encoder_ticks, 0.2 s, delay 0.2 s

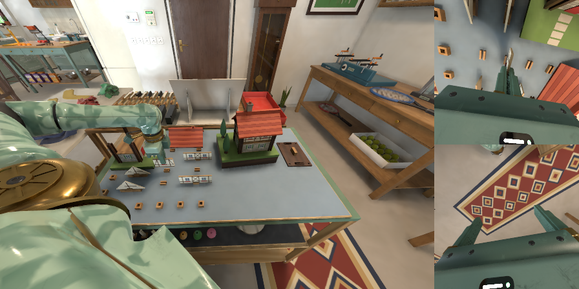R joints 50 134 -50 131 -90 84 -129, 230 -489 244, 1 -1 -100, 95 33 0, 110. L joints 84 101 -93 121 109 -88 -1, 310 480 88, 0 0 -100, 75 66 1, 3. Torso joints 314. Base. Head 39 42. Camera 140 53 537, 58 47 -67, 63 -77 0
2622,3567,1476,3538,1023,3007,584,110,3005,3192,986,3428,3285,1044,2036,3,314,0,0,2048,2495,2525

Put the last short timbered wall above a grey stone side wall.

2622,3568,1476,3539,1023,3007,584,110,3019,3227,1065,3440,3379,944,2047,0,314,0,0,2048,2495,2525
